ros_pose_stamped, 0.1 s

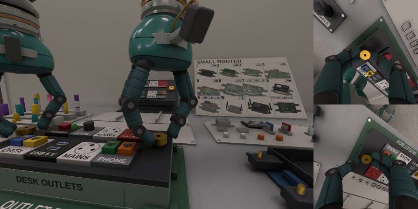R 365 25 67, -3 3 -100, -50 86 4, 26, tips 0 -23 146, 12 21 146, -12 21 146. L 375 261 66, -3 2 -100, 71 -70 -3, 26, tips 0 22 145, 12 -21 146, -12 -21 147. Base. Camera 184 10 134, 98 11 -16, 11 -99 0
right_pose: {position: {x: 0.3650, y: 0.0252, z: 0.0674}, orientation: {x: 0.261, y: -0.965, z: -0.017, w: 0.011}}
right_gripper: {position: 0.0264}
right_thumb: {thumb_x: 0.0000, thumb_y: -0.0225, thumb_z: 0.1456}
right_index: {index_x: 0.0115, index_y: 0.0209, index_z: 0.1462}
right_middle: {middle_x: -0.0115, middle_y: 0.0210, middle_z: 0.1463}
left_pose: {position: {x: 0.3753, y: 0.2615, z: 0.0660}, orientation: {x: -0.923, y: -0.384, z: 0.007, w: 0.016}}
left_gripper: {position: 0.0263}
left_thumb: {thumb_x: 0.0000, thumb_y: 0.0221, thumb_z: 0.1451}
left_index: {index_x: 0.0115, index_y: -0.0211, index_z: 0.1461}
left_middle: {middle_x: -0.0115, middle_y: -0.0214, middle_z: 0.1465}
base: {forward: 0.0000, left: 0.0000, turn_left: 0.000}

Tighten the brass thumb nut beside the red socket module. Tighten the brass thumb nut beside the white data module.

right_pose: {position: {x: 0.3659, y: 0.0264, z: 0.0675}, orientation: {x: 0.497, y: -0.868, z: -0.018, w: 0.015}}
right_thumb: {thumb_x: 0.0000, thumb_y: -0.0221, thumb_z: 0.1455}
right_index: {index_x: 0.0115, index_y: 0.0202, index_z: 0.1461}
right_middle: {middle_x: -0.0115, middle_y: 0.0205, middle_z: 0.1462}
left_pose: {position: {x: 0.3761, y: 0.2625, z: 0.0661}, orientation: {x: -0.795, y: -0.606, z: 0.015, w: 0.015}}
left_gripper: {position: 0.0265}
left_thumb: {thumb_x: 0.0000, thumb_y: 0.0220, thumb_z: 0.1451}
left_index: {index_x: 0.0115, index_y: -0.0205, index_z: 0.1460}
left_middle: {middle_x: -0.0115, middle_y: -0.0216, middle_z: 0.1465}
